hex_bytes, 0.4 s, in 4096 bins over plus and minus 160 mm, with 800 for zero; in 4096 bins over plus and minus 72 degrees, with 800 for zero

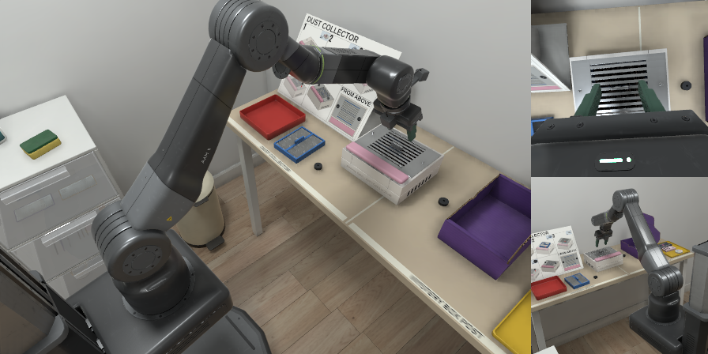R 325 620 752, 35 90 27, 61 0 -79, 58. Camera 765, -5 72 70, 100 7 0

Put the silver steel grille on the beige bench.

7647FB945800800800796
